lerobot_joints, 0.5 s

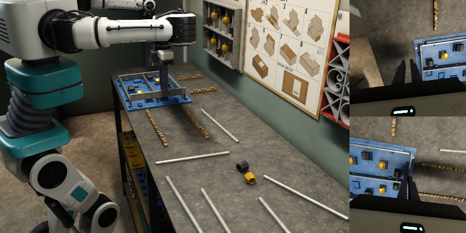R joints 91 44 -97 109 -91 83 90, 432 -179 65, 0 0 -100, -42 -91 0, 5. L joints 94 10 -107 41 -75 83 5, 625 147 81, -1 1 -100, -42 -91 0, 17. Torso joints 331. Base. Camera -365 -1151 552, 59 68 -43, 75 -67 -2
{"right_j1.pos": 91.2, "right_j2.pos": 43.6, "right_j3.pos": -97.5, "right_j4.pos": 108.5, "right_j5.pos": -91.1, "right_j6.pos": 83.4, "right_j7.pos": 89.7, "right_grip.pos": 4, "left_j1.pos": 94.2, "left_j2.pos": 10.0, "left_j3.pos": -106.9, "left_j4.pos": 41.2, "left_j5.pos": -75.1, "left_j6.pos": 83.1, "left_j7.pos": 5.0, "left_grip.pos": 13, "t1.pos": 331.4, "forward.pos": 0.0, "left.pos": 0.0, "turn_left.pos": 0.0}

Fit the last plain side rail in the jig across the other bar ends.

{"right_j1.pos": 91.7, "right_j2.pos": 43.5, "right_j3.pos": -98.3, "right_j4.pos": 111.0, "right_j5.pos": -94.8, "right_j6.pos": 83.0, "right_j7.pos": 92.6, "right_grip.pos": 0, "left_j1.pos": 94.3, "left_j2.pos": 10.1, "left_j3.pos": -106.9, "left_j4.pos": 41.5, "left_j5.pos": -75.1, "left_j6.pos": 83.1, "left_j7.pos": 5.1, "left_grip.pos": 13, "t1.pos": 331.5, "forward.pos": 0.0, "left.pos": 0.1, "turn_left.pos": 0.0}
